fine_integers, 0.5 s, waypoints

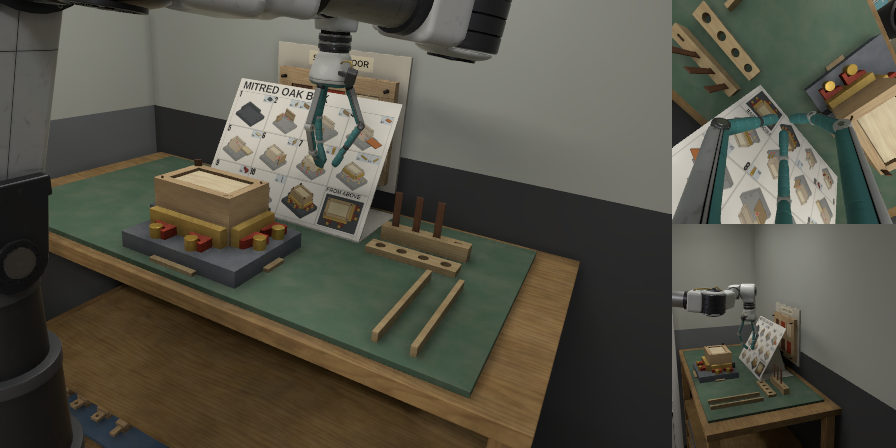R 607 -76 177, 0 0 -100, -36 93 0, 20, tips 0 -17 199, 14 8 199, -15 8 200. Base. Camera -257 -543 456, 82 41 -39, 48 -88 8
60729,-7629,17737,-5807,30854,20,2028,0,-1674,19919,1406,818,19939,-1460,793,19961,0,0,0

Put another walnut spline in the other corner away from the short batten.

68046,-27102,16569,-773,31425,-79,2089,0,-1722,19925,1410,832,19934,-1431,783,19940,-4,10,-2
